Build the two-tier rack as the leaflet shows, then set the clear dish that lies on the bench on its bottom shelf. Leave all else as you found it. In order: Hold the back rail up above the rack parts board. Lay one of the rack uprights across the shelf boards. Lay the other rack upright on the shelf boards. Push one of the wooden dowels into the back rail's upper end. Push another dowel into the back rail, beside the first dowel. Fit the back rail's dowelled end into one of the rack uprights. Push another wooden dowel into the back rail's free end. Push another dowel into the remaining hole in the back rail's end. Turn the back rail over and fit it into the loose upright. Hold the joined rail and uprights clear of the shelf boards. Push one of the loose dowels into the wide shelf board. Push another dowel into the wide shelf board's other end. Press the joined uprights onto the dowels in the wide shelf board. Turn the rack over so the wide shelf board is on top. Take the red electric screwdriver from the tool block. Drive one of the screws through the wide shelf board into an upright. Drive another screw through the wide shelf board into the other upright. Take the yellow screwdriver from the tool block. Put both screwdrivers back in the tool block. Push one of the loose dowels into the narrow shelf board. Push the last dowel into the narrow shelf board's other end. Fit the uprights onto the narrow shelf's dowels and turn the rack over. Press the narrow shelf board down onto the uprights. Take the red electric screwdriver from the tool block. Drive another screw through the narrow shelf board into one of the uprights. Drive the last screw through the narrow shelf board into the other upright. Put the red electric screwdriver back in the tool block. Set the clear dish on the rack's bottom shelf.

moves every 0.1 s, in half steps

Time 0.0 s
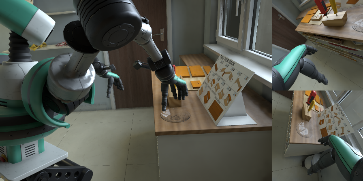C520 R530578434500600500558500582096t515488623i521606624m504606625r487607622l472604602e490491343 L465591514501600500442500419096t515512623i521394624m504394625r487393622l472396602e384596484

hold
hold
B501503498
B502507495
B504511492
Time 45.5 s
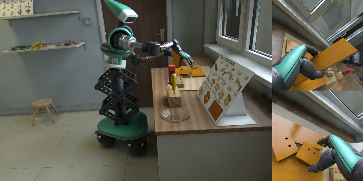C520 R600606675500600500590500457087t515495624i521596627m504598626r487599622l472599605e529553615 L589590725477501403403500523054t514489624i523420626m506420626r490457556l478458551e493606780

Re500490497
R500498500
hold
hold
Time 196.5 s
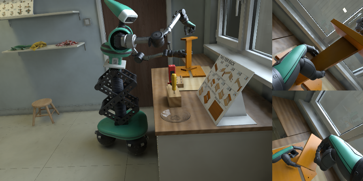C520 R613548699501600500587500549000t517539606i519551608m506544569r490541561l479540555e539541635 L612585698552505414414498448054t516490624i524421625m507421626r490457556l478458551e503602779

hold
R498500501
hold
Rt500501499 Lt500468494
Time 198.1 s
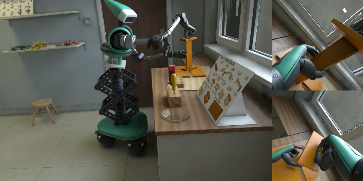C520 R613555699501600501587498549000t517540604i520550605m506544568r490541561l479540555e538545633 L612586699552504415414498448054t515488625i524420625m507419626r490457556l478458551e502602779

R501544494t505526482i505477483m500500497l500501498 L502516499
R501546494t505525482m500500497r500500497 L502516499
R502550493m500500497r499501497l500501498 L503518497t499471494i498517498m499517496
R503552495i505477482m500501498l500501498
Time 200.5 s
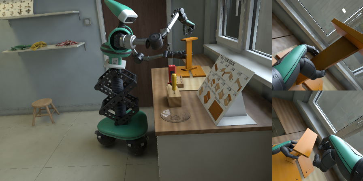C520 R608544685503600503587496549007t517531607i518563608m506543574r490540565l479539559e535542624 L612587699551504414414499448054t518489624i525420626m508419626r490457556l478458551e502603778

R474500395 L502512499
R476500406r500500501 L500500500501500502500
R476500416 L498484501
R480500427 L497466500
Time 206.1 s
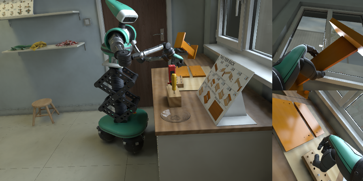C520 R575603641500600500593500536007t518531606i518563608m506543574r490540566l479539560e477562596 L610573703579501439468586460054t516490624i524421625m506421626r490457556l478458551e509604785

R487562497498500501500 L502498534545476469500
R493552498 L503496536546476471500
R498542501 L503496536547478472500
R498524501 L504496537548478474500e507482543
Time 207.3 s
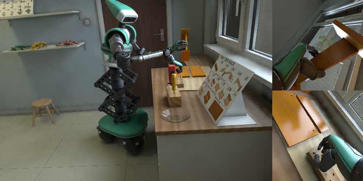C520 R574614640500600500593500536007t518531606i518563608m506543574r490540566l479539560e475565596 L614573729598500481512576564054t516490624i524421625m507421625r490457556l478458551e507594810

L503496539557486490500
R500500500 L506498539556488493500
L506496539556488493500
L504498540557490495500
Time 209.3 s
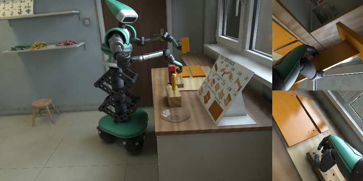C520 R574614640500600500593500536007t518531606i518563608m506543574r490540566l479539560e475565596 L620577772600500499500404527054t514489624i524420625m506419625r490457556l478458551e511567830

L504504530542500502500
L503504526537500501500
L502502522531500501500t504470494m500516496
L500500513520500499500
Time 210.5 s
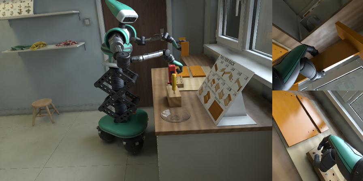C520 R574614640500600500593500536007t518531606i518563608m506543574r490540566l479539560e475565596 L621578778600500499500400500054t515489624i524420625m507419625r490457556l478458551e512566830

hold
R501512502
R504524502
R504526502
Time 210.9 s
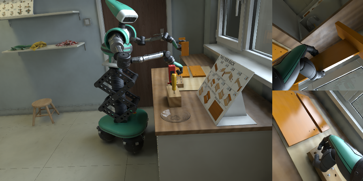C520 R575617640500600500593500536007t518531606i518563608m506543574r490540566l479539560e475566597 L621578778600500499500400500054t515489624i524420625m507419625r490457556l478458551e512566830

R501518502
R498514501
R497510500
R499508498
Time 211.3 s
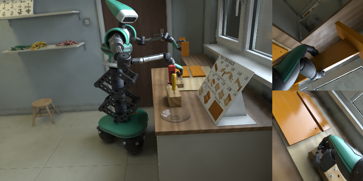C520 R575620641500600500593500536007t518531606i518563608m506543574r490540566l479539560e475567597 L621578778600500499500400500054t515489624i524420625m507419625r490457556l478458551e513566830

R500506500
hold
hold
hold
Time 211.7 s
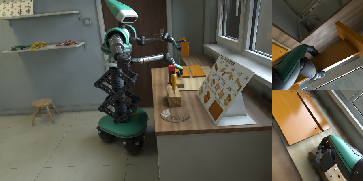C520 R575620641500600500594500535007t517531606i518563607m506543574r490540566l479539560e475568597 L621578778600500499500400500054t515489624i524420625m507419625r490457556l478458551e512566830

R497500500
R497496500t500503500i500498501
Rt500505500i500496500
Ri501495500
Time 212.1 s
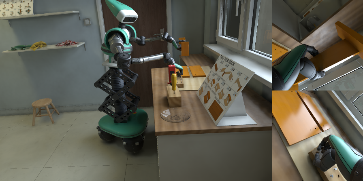C520 R575620641500600500593500535002t518535606i518560608m506543574r490540566l479539560e475567597 L621578778600500499500400500054t515489624i524420625m507419625r490457556l478458551e512566830

Ri501495500
Ri501495500
Rt500501500i500495500
Rt500498499i500499499
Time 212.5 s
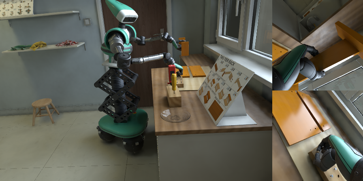C520 R575620641500600500593500536000t517535607i519555608m506543574r490540566l479539560e475567597 L621578778600500499500400500054t515489624i524420625m507419625r490457556l478458551e512566830

Rt500501498i500499498m500500498r500500497l500500498
Rm500500497l501500497
R500498500t500503499i500498499m500500497r500500497
R500496500m500500497r500500497l501500497
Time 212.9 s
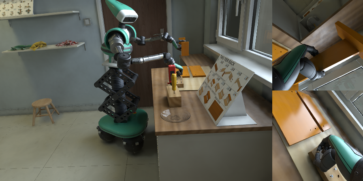C520 R575620641500600500593500536000t517536605i519555607m507544571r490540563l479539557e475567597 L621578778600500499500400500054t515489624i524420625m507419625r490457556l478458551e512566830

R499494498m500500497r500500497
R497494500t501502500m500500497l500500498
R498488501i501497500m500500497r500501498l500501498
R500482500e502488496
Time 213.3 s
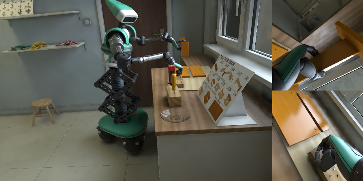C520 R575618641500600500593500536000t518536606i519555608m507544567r490541560l479540554e475567597 L621578778600500499500400500054t515489624i524420625m507419625r490457556l478458551e512566830

R499474498t500503499i500497499
R498466501
R503456510500498500500
R510452525
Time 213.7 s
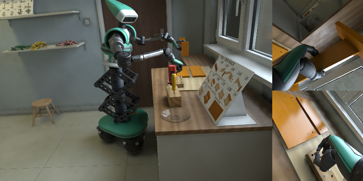C520 R575610642500600500593500536000t517536606i519555608m507544567r490541559l479540554e476564596 L621578778600500499500400500054t515489624i524420625m507419625r490457556l478458551e512565830

R520470553502496499500
R531488580502492499500
R537500594502492499500
R539502600500492497500
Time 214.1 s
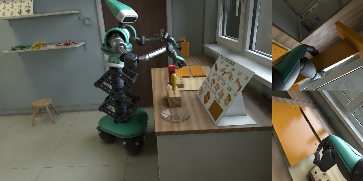C520 R582608659501600501591499541000t517536606i519555608m507544567r490541559l479540554e487570603 L621578778600500499500400500054t515489624i524420625m507419625r490457556l478458551e512566830

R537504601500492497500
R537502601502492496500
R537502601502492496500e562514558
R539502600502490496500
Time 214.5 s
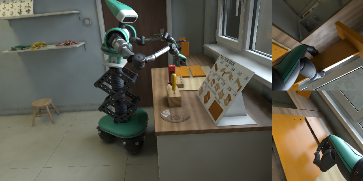C520 R591609680502600502589497546000t517536606i519555608m507544567r490541559l479540554e501575615 L621578778600500499500400500054t515489624i524420625m507419625r490457556l478458551e513566830

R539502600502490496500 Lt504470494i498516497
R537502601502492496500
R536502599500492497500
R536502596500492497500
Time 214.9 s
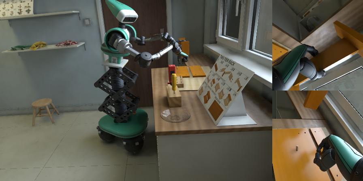C520 R599610702503600502585496552000t518538605i519553607m507543566r490541559l479540554e513576630 L621578778600500499500400500054t517489624i524419625m507420625r490457556l478458551e513566830

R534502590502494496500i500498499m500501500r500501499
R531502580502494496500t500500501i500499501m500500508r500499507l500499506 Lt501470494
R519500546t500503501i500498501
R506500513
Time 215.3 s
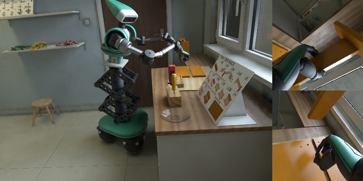C520 R605610715504600503583495555000t518539606i519552608m507543574r490540566l479539559e520574644 L621578778600500499500400500054t517489624i524419625m507420625r490457556l478458551e513566830

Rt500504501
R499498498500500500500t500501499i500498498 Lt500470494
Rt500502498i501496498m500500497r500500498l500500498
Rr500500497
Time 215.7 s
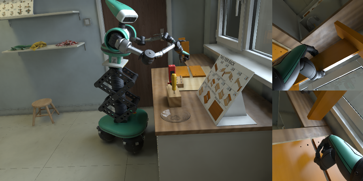C520 R605610715504600503583495555000t517540606i519551608m507543572r490540565l478539558e520574644 L621578778600500499500400500054t516488624i523420625m507419625r490457556l478458551e512566830

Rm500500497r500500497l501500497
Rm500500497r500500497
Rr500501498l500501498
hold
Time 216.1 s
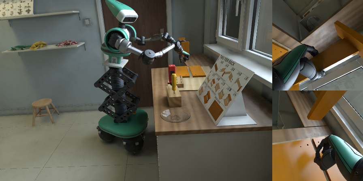C520 R605610715504600503583495555000t517540606i520551608m507543569r491540562l479540556e520574644 L621578778600500499500400500054t516488624i523420625m507419625r490457556l478458551e512566830

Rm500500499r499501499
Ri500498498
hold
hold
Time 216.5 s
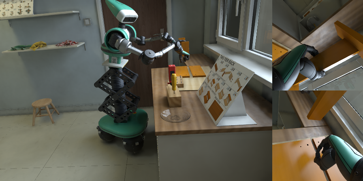C520 R605610715504600503583495555000t517540606i519551608m507543568r490541561l478540555e520574644 L621578778600500499500400500054t516488624i523420625m507419625r490457556l478458551e512566830

Rt500502499
hold
R499494498t500501499i500499499
R497474490t500498500i500502500m500500501r500500501
R495450478t500493500i499509500m499500502r500500502l501499503
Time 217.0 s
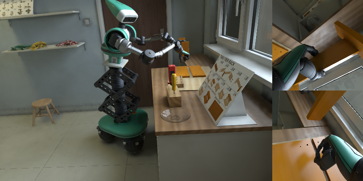C520 R605608714505600503583495555000t517539606i519552608m507543569r490541561l478540555e520574643 L621578778600500499500400500054t516488624i523420625m507419625r490457556l478458551e512566830

R493434462t500490501i498512501r500499505l501498503
R490432446i498510501m500500502r500499503l501499503
R488440430m500500502r500500502l500500502
R487450420m500500502
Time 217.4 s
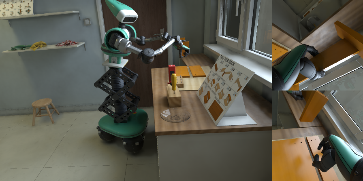C520 R603595704505600503583494555009t517530607i517564608m506543571r490540565l479539559e519570635 L621578778600500498500400500054t516488624i523420625m507419625r490457556l478458551e512565830

R488458418m500500502
R487462423i500500499m500500502
R489468432
R490470439
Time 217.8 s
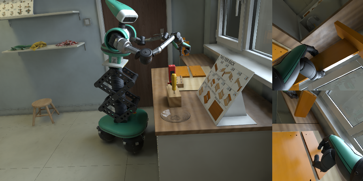C520 R600587687505600503583494555010t517529607i518565608m506543574r490540566l479539560e514568625 L621578778600500498500400500054t516488624i523420625m507419625r490457556l478458551e512566830

R490474446e484484467 Lt500470494
R492478455
R496486473
hold
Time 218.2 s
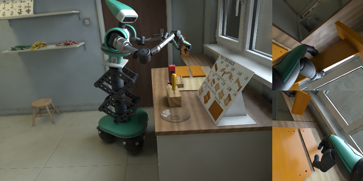C520 R599583678505600503583495555010t517529607i518565608m506543574r490540566l479539560e511566620 L621578778600500498500400500054t514488624i523420625m507419625r490457556l478458551e512565830

hold
hold
R515502477500510500500
R534504452500522500500
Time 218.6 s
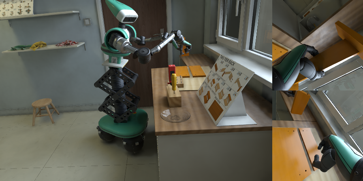C520 R600583677504600502585495553010t517529607i518565608m506543574r490540566l479539560e511565619 L621578778600500499500400500054t514488624i523420625m507419625r490457556l478458551e512565830

R549504433500530503500 Lt503471494
R556504426500534503500
R560506421500538503500
R560506418498538501500
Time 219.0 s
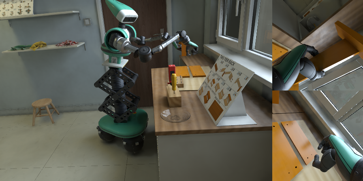C520 R612584661502600502595497531010t517529607i518565608m506543574r490540566l479539560e514563621 L621578778600500499500400500054t514488624i523420625m507419625r490457556l478458551e512565830

R558504422498536501500
R553506429498534501500
R547506437498530501500
R542504443498528501500
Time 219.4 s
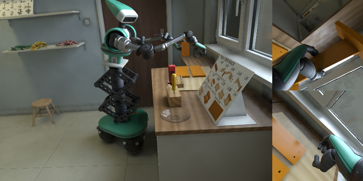C520 R623586646501600501600499507010t517529607i518565608m506543574r490540566l479539560e518558625 L621578778600500499500400500054t514488624i523420625m507419625r490457556l478458551e512565830

R537502450497524500500
R533502458497520500500
R518500475497512500500
R507498492
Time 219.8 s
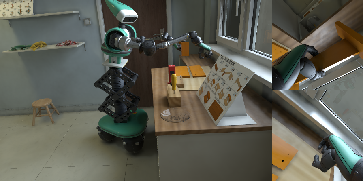C520 R629586637499600500600501493010t517529607i518565608m506543574r490540566l479539560e523554630 L621578778600500499500400500054t514488624i523420625m507419625r490457556l478458551e512565830

hold
hold
R473498514502492499500
R445496531502482499500 Lt503470494
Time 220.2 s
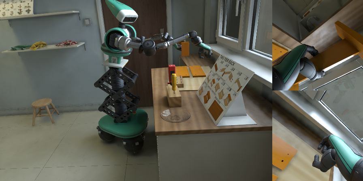C520 R628586638500600500600500495010t517529607i518565608m506543574r490540566l479539560e521555628 L621578778600500499500400500054t514488624i523420625m507419625r490457556l478458551e512565830

R425494540500474500500e452532441
R414490549500468500500
R401492556501464502500
R394492562501462502500
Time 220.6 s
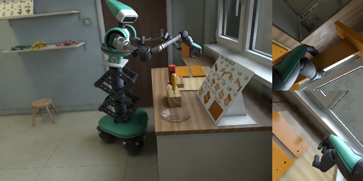C520 R610585649501600500599499516010t517529607i518565608m506543574r490540566l479539560e510562616 L621578778600500498500400500054t515488624i524420625m507419625r490457556l478458551e512565830

R389492563500460503500
R389490563500460503500
R394490562501460502500e458506467
R401492559501464502500e463502470
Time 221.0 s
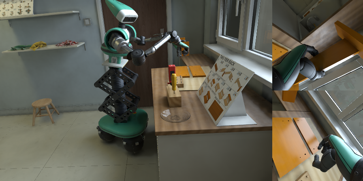C520 R588583662502600499590499543010t517529607i518565608m506543574r490540566l479539560e500566608 L621578778600500498500400500054t515488624i524420625m507419625r490457556l478458551e512565830

R409494553503466503500
R417494546503470503500
R424492543501472502500
R432494540500474503500
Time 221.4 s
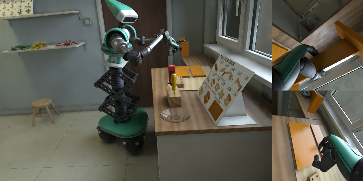C520 R570582673501600500578499562010t517529607i518565608m506543574r490540566l479539560e494566604 L621578778600500498500400500054t515488624i524420625m507419625r490457556l478458551e513566830

R442494534500478503500
R451496529501482502500
R470498517
hold
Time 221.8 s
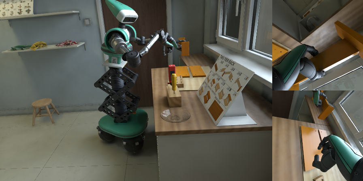C520 R560582678501600500570499571010t517529607i518565608m506543574r490540566l479539560e492566603 L621578778600500499500400500054t515488624i524420625m507419625r490457556l478458551e513566830

hold
hold
R500498500 L506492482500502500500
L512486464500506500500
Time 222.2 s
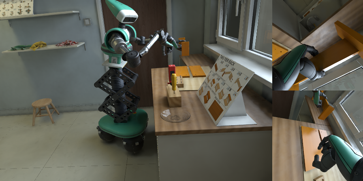C520 R560582679500600500570500571010t517529607i518565608m506543574r490540566l479539560e492566603 L621578776600500498500400500054t515488624i524420625m507419625r490457556l478458551e513566829

L520482451500508500500
L522480444500508500500
L524478437500510500500
L524476437500510500500
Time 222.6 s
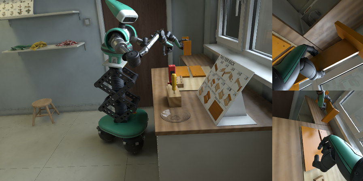C520 R560582678500600500570500571010t517529607i518565608m506543574r490540566l479539560e492566603 L626574765600500492500400500054t515488624i524419625m507419625r490457556l478458551e521569822

L522478438500510500500
L522480441500510500500
L520480448500508500500
L518482455500508500500
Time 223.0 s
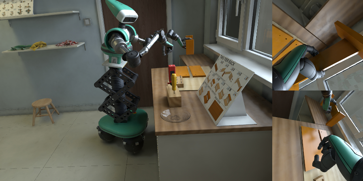C520 R561581678500600500570500571010t517529607i518565608m506543574r490540566l479539560e492566603 L631571752599500485500400500054t515488624i524420625m507419625r490457556l478458551e529570813

L514484463500506500500
L510488471500506500500
L505492483
L501496494
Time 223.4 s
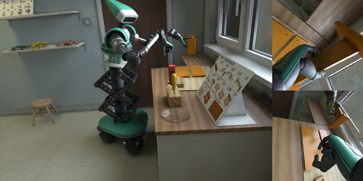C520 R561582678500600500570500571010t517529607i518565608m506543574r490540566l479539560e492566603 L633568745598500481500400500054t515488624i524420625m507419625r490457556l478458551e532570808

hold
hold
hold
R512504483499514498500
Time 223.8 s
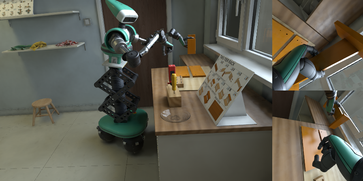C520 R560581678500600501570500571010t517529607i518565608m506543574r490540566l479539560e492566603 L634568745598500481500400500054t515488624i524420625m507419625r490457556l478458551e532570808

R526508466499530496500
R536510453498542494500
R543512448498550494500
R549516440498556494500
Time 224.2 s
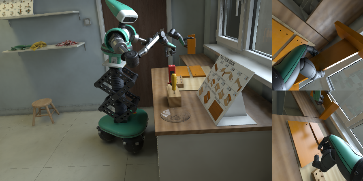C520 R568584669503600499587498549010t517529607i518565608m506543574r490540566l479539560e489566602 L633568745598500481500400500054t515488624i524420625m507419625r490457556l478458551e532570808

R553516435497562493500
R556516432498564491500
R556516432498564491500
R556518432497564493500
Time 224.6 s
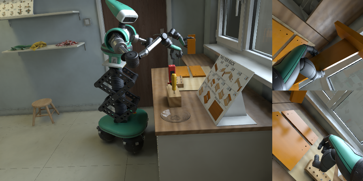C520 R580588655507600496600493505010t517529607i518565608m506543574r490540566l479539560e490568603 L633568745598500481500400500054t515488624i524420625m507419625r490457556l478458551e532570808

R557516434495564491500
R559516432495566491500e534506526
R557516431497566493500
R556516432497564493500
